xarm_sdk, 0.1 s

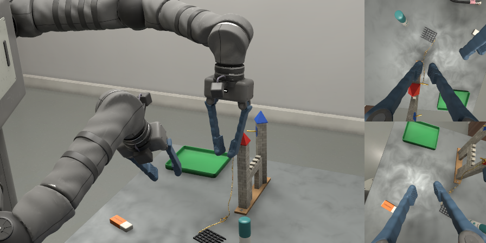R 470 -90 132, 25 51 -82, 97 -8 25, 40. L 611 -90 178, -7 -15 -99, -90 44 0, 13. Camera 604 -1285 806, -7 90 -42, 100 4 -6
right.set_servo_cartesian([470.1, -89.9, 132.0, 163.2, -31.2, 94.0])
right.set_gripper_position(274)
left.set_servo_cartesian([610.7, -90.4, 178.0, -179.9, -9.7, -116.2])
left.set_gripper_position(91)

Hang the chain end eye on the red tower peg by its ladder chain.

right.set_servo_cartesian([470.1, -90.0, 131.9, 163.2, -31.2, 94.0])
left.set_servo_cartesian([610.4, -89.9, 178.6, -179.9, -9.8, -116.2])
